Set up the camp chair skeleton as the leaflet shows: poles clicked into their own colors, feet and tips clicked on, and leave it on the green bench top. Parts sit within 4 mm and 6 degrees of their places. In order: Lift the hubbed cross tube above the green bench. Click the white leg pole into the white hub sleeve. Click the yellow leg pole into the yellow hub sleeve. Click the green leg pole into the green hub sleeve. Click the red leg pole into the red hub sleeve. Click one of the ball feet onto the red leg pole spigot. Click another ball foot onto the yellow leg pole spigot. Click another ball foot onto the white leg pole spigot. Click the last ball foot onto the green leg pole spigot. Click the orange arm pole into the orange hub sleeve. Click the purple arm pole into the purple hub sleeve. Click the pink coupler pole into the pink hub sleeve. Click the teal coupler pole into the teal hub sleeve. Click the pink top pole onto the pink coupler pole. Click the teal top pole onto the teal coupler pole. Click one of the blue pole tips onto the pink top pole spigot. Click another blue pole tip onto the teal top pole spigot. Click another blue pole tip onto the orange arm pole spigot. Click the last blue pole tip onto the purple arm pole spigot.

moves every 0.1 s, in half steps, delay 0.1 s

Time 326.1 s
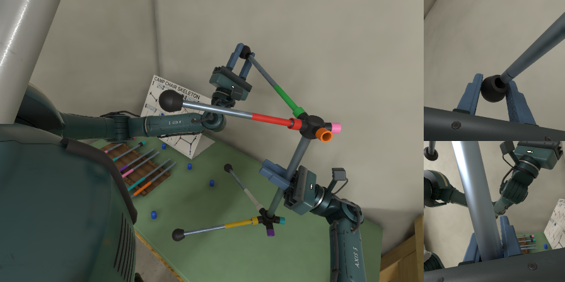C538 R539585338413474543545498589018e551597249 L526532398536424554583552519034e434592376

L504504482501500498500
L504504486
L504502491
L503502493
hold
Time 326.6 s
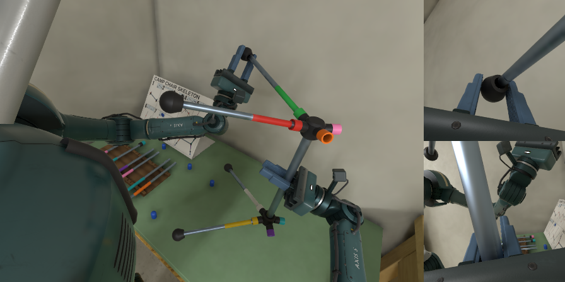C538 R539585338414473543545498589018e551597249 L527532396535423554584551519034e436592375

hold
L501502498499502502500
L499502502
L496500509
L494500513
L494498513
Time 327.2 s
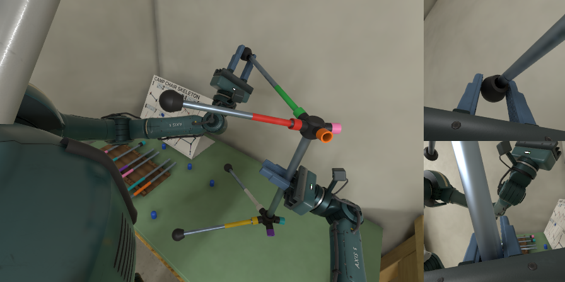C538 R539585338413474543545498589018e551597249 L527533397536424554584552518034e434592376

L496498509499500502500
L497498505
hold
hold
L504500497
L507498494501500498500
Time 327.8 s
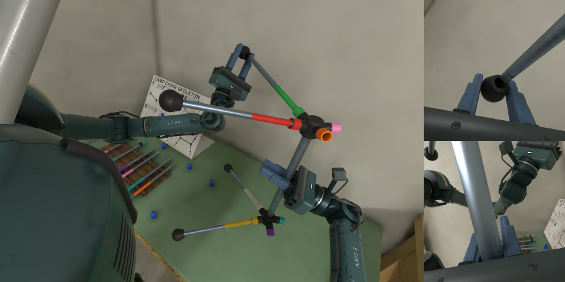C538 R539585338413474543545498589018e551597249 L526532398536424554583553518034e434592376

L509498491
L509500486
L507502486
L505502489
hold
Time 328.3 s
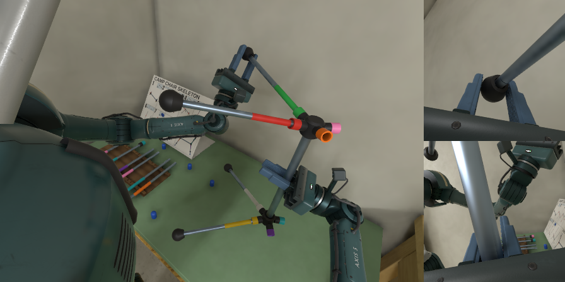C538 R539585338414474543545498589018e551597249 L528532396536424554584552518034e436592375

hold
hold
L500500496
L501502494502498501500
L502504490
L503504488
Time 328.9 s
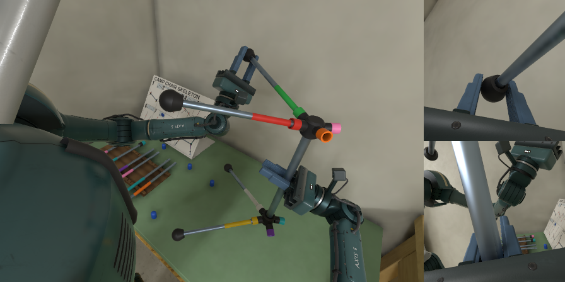C538 R539585338414474543545498589018e551597249 L529533395535423554583552519034e437593374

L502504490
L503504495
hold
L502502496
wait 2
L500500500
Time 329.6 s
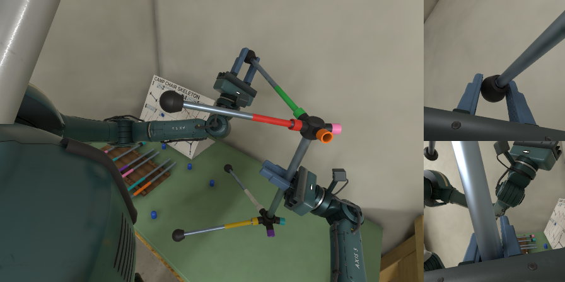C538 R539585338413474543545498589018e551597249 L529533393535423554583552519034e437593374

hold
L497498501
L497498501500500500517
hold
L499500502
hold
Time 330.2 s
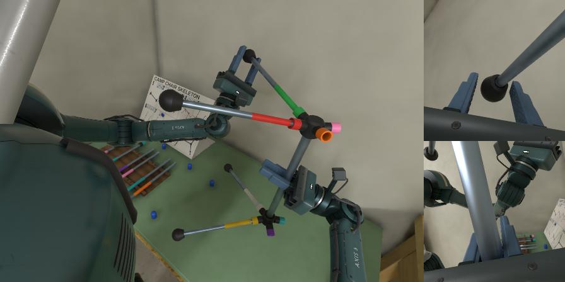C538 R539585338413474543545498589018e551597249 L529533394535423554583552519051e437593374

hold
hold
L496490509
L493482519502500501469
L489474528511502505500
L488470530523504511500
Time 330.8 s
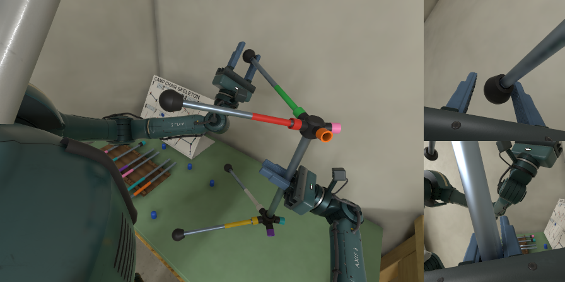C538 R539585338413474542544498590018e551597249 L528530397537422551582553520042e435591376

L490474522542504518500e445448545
L495484511557504525500
R500500500499502502500 L498492504563506530500
R500498500 L500498500562506532500
L498502499555506528500
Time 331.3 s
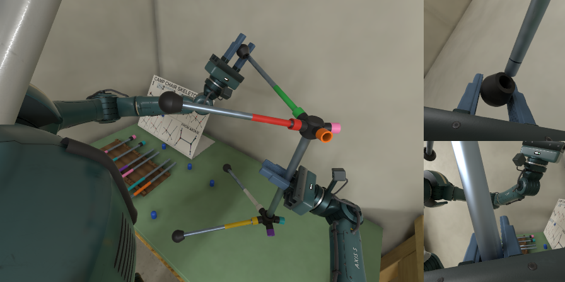C538 R539585338414473543545498589018e551597249 L527527400557418509572554544034e421575387

L500504500545504521500
L501502498529502514500
L502502496513502506500
L502504492
L502508490
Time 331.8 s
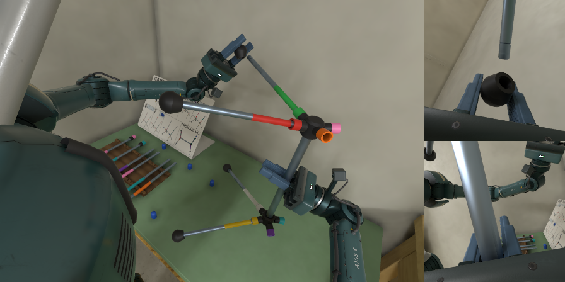C538 R539585338414473543545498589018e551597249 L527528400566425489567551554034e417568389

L505512485
L506514483
L509514482499498502500
L508514484497498505500
L508514484494498513500
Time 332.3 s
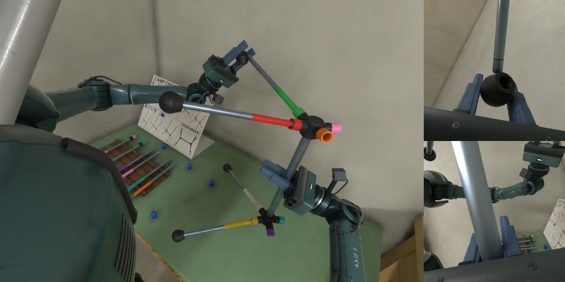C538 R539585338414473543545498589018e551597249 L528531396566426490566552554034e418570389

L509514486493496519500
L509514486492496523500
L509514486492496523500
R498498499498500499500 L507510490494496517500
L503506493497498512500
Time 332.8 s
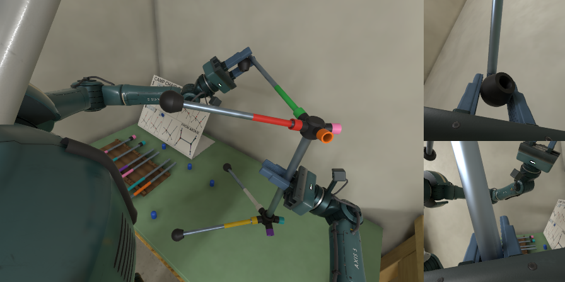C538 R539585338414473543545498589018e551597248 L531535392579439498553567552034e412571388

L502504496
R500500500 L501502498499500502500
L500500500
Le499494502
hold
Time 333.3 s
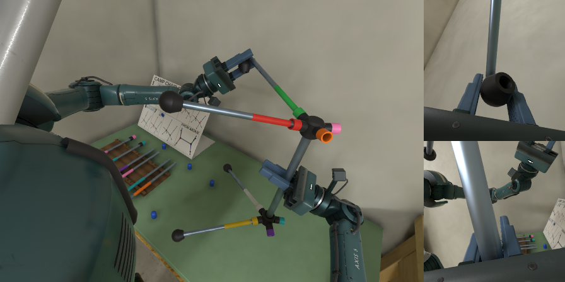C538 R539585338414474543545498589018e551597248 L531536392581441498551569552034e411571389

hold
L497502501
L493504501
L488504503
L482502509
